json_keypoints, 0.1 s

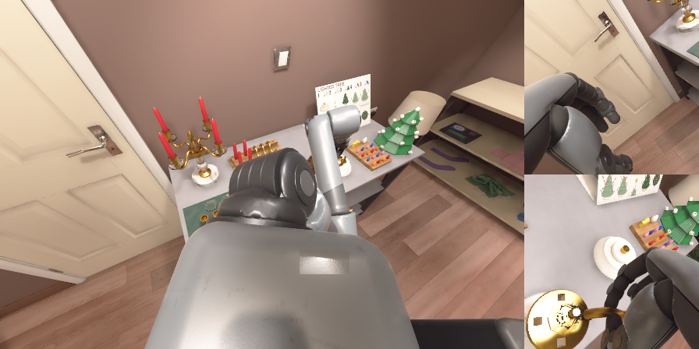R -127 -560 216, 13 18 -98, -52 -83 -22, 0, tips 16 34 107, 24 52 109, 6 45 63, -14 43 56. L 509 102 411, 2 -1 -100, -48 88 -2, 39, tips 17 -19 124, 26 -75 125, 6 -75 125, -13 -40 67. Base. Head -84 50. Camera 58 -77 689, 7 -64 -77, -99 -10 0
{"right": {"points": [-142.7, -581.0, 333.2, -121.9, -551.5, 218.3, -132.2, -568.0, 214.0], "thumb": [15.6, 33.9, 106.8], "index": [24.3, 51.6, 109.2], "middle": [5.6, 44.9, 63.3], "ring": [-13.6, 43.0, 56.2]}, "left": {"points": [506.9, 102.7, 530.7, 494.6, 127.8, 410.2, 523.2, 75.8, 411.1], "thumb": [17.3, -18.8, 123.7], "index": [26.1, -74.6, 124.7], "middle": [5.6, -74.7, 124.9], "ring": [-13.1, -40.3, 66.6]}, "base": [0.0, 0.0, 0.000], "head": [-1.466, 0.873]}

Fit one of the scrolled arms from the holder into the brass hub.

{"right": {"points": [-142.5, -580.1, 328.1, -121.9, -550.5, 213.3, -132.3, -567.0, 208.9], "thumb": [23.6, 53.9, 95.7], "index": [22.4, 32.9, 94.1], "middle": [5.6, 45.0, 62.8], "ring": [-13.4, 43.1, 56.2]}, "left": {"points": [506.9, 102.8, 530.4, 494.6, 127.9, 410.0, 523.2, 75.8, 410.9], "thumb": [17.3, -18.9, 123.7], "index": [26.2, -74.7, 124.7], "middle": [5.6, -74.8, 124.9], "ring": [-13.2, -40.5, 66.6]}, "base": [0.2, 0.0, 0.000]}
